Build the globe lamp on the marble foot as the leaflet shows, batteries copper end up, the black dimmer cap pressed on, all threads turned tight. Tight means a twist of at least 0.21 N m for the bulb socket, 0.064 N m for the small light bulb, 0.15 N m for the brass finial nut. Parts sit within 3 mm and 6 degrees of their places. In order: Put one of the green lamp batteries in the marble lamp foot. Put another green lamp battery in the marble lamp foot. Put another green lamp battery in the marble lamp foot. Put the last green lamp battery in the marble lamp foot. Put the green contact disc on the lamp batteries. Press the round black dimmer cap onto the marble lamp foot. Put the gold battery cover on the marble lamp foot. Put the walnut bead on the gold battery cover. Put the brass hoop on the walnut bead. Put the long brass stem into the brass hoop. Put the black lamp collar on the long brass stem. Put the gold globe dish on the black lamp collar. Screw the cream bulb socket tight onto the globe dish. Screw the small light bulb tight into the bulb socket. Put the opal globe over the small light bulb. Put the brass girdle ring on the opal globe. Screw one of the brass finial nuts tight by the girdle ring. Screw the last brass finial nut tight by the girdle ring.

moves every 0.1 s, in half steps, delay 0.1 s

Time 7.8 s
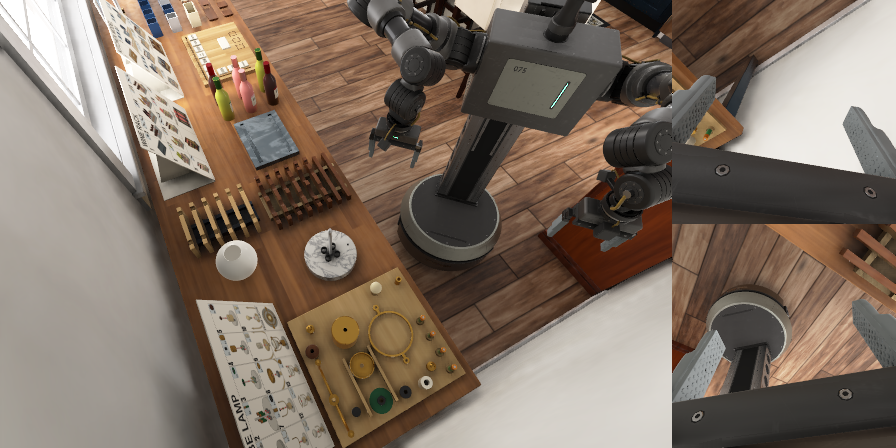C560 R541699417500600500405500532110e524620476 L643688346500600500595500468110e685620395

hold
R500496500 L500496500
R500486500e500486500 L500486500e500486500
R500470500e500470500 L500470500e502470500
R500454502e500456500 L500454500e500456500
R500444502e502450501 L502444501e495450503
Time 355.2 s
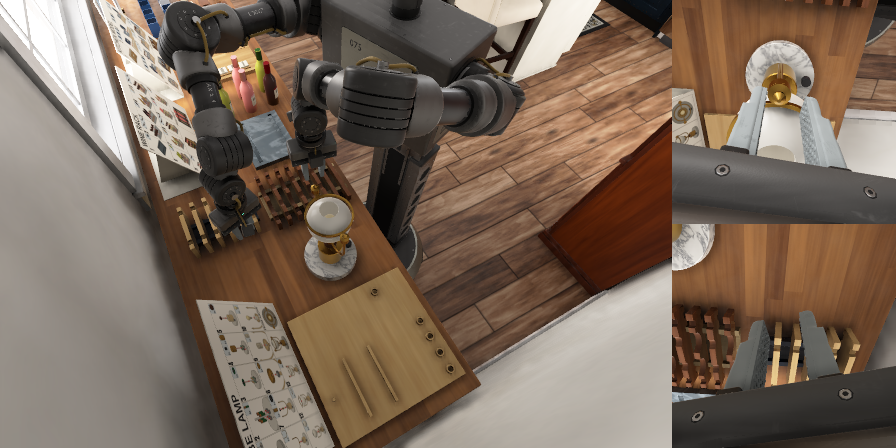C560 R442704360500600500430500429027e429606415 L486686395500600500594500534030e514587348

L497438521500462500500
L496438519500462500500e519456520
L496438519500464500500
L498438519500466500500
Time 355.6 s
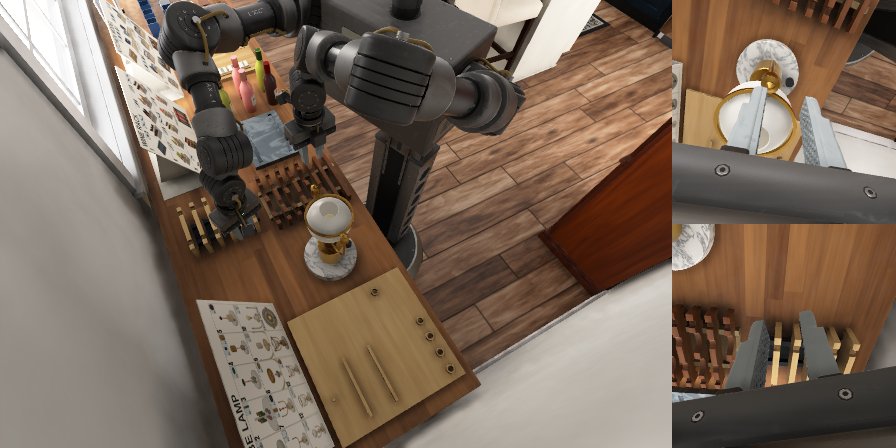C560 R442704360500600500430500429027e429606415 L486674399499600500582500557030e518579352

L500440516500472500500
L498440511500480500500
L499452506502488500500
L499466502
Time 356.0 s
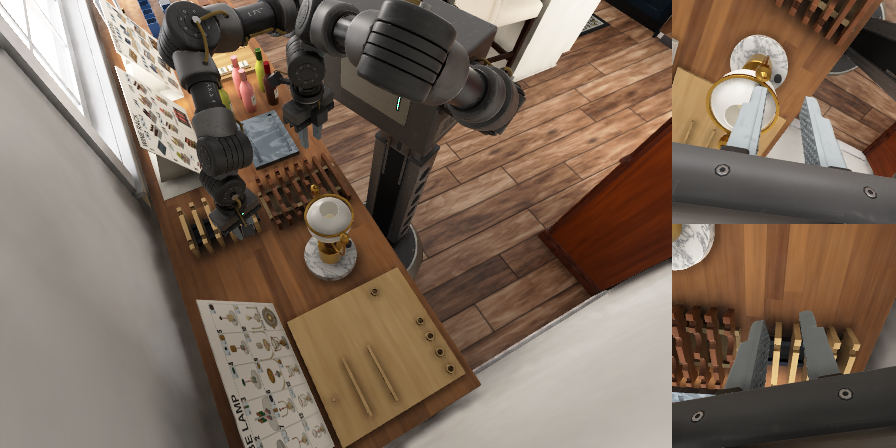C560 R442704361500600500430500429027e429606415 L485662402499600500570501571030e522571355

L500484500
hold
L500498500
hold
hold
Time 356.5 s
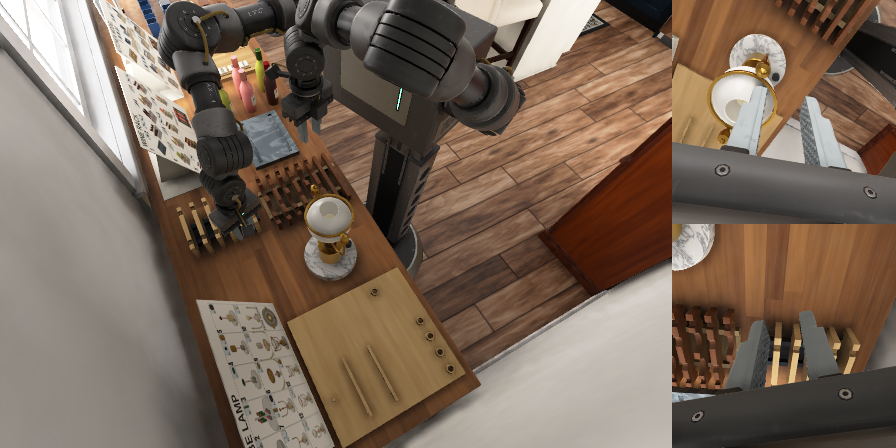C560 R442704360500600500430500429027e429606415 L485659402500600501570500572030e524569355

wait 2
L500502500
hold
L500502502
hold
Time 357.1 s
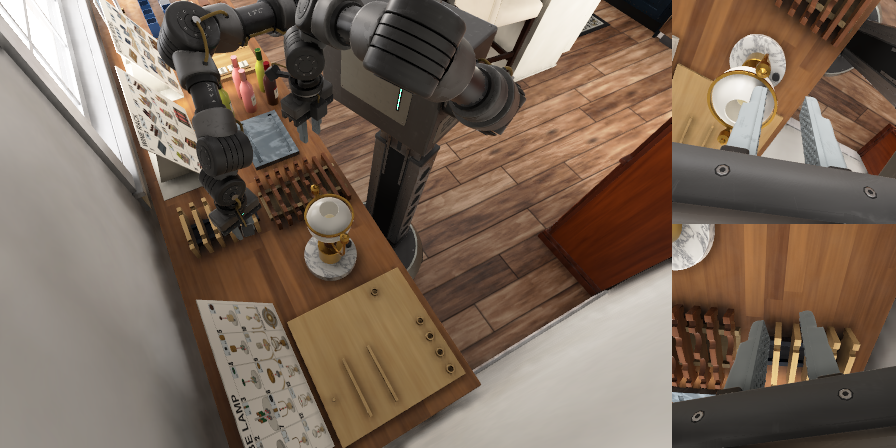C560 R442704360500600500430500429027e429606415 L485659402500600501570500572030e524569355

hold
hold
hold
hold
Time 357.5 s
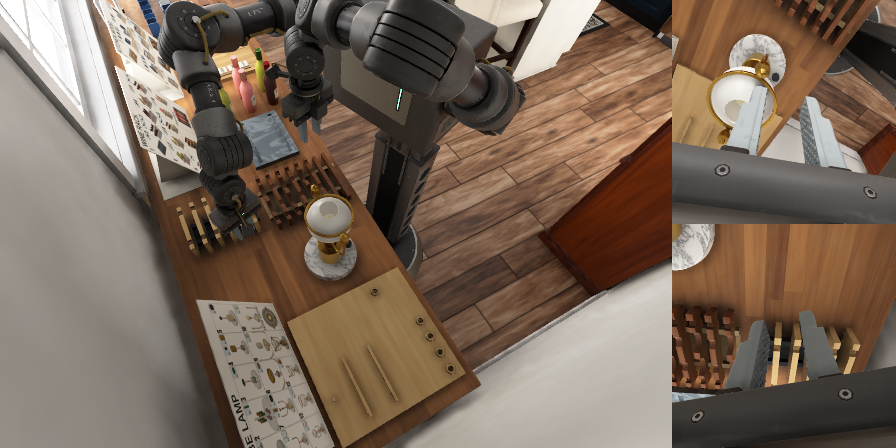C560 R442704360500600500430500429027e429606415 L485659402500600501570500572030e524569355

hold
hold
hold
hold
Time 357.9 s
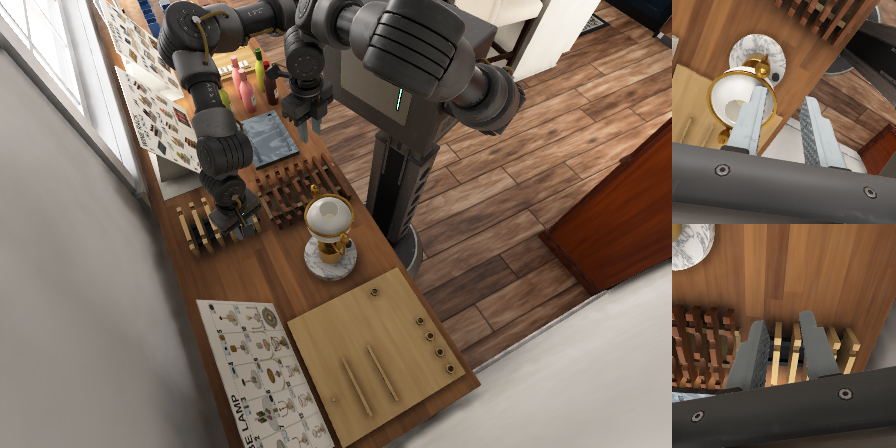C560 R442704360500600500430500429027e429606415 L485659402500600501570500572030e524569355

done
